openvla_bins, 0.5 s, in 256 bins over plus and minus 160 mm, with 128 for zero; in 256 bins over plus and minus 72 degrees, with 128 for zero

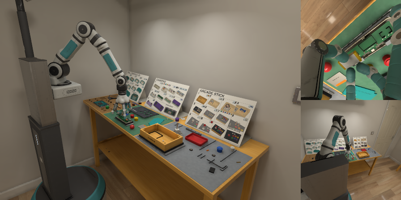R -206 100 1362, -1 95 31, 84 -16 53, 21, tips 0 -20 133, 98 -32 140, 11 14 133, -10 14 133, -98 -32 140. Base. Camera 1465, 1 -95 -31

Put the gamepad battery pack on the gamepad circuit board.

123 150 170 129 120 125 9 128 128 128 128 128 128 128 128 128 128 128 128 128 128 128 128 128 128
